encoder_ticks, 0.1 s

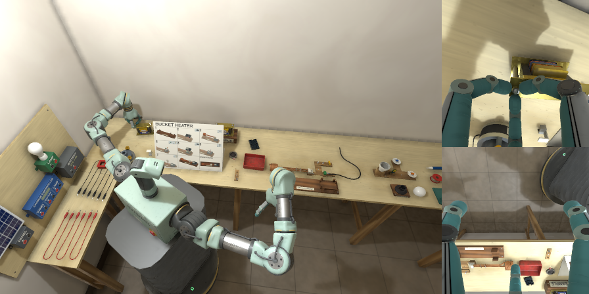R joints 153 76 -122 112 -124 145 68, 329 -437 256, 0 0 -100, 0 100 0, 142, tips 0 -82 147, 71 41 147, -71 41 147. L joints 114 82 -114 72 -123 111 -59, 385 656 78, 0 0 -100, 98 -21 0, 13, tips 0 15 132, 13 -7 133, -12 -8 133. Torso joints 264. Base. Camera -201 -574 1300, 50 40 -77, 61 -79 -2
3785,2917,654,3323,635,3700,2825,142,0,-82,147,71,41,147,-71,41,147,3343,2984,756,2868,652,3306,1382,13,0,15,132,13,-7,133,-12,-8,133,264,0,0,2048

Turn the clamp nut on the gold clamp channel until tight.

3785,2917,654,3323,635,3700,2825,142,0,-82,147,71,41,147,-71,41,147,3306,2986,799,2869,641,3313,1835,14,0,15,133,13,-7,132,-13,-8,133,264,0,0,2048
